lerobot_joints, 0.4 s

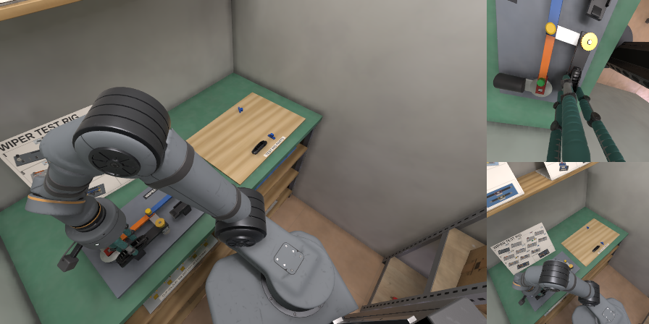R joints -31 -40 21 116 -13 49 58, 301 384 92, 0 0 -100, 0 -100 0, 31. Torso joints 745. Camera 11 144 731, 57 -21 -79, -35 -94 0
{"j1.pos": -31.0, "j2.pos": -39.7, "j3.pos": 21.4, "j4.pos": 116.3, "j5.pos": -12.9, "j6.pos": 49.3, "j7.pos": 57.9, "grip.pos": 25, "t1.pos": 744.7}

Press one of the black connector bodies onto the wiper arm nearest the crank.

{"j1.pos": -31.1, "j2.pos": -39.6, "j3.pos": 20.9, "j4.pos": 115.9, "j5.pos": -13.3, "j6.pos": 50.3, "j7.pos": 57.7, "grip.pos": 0, "t1.pos": 745.4}
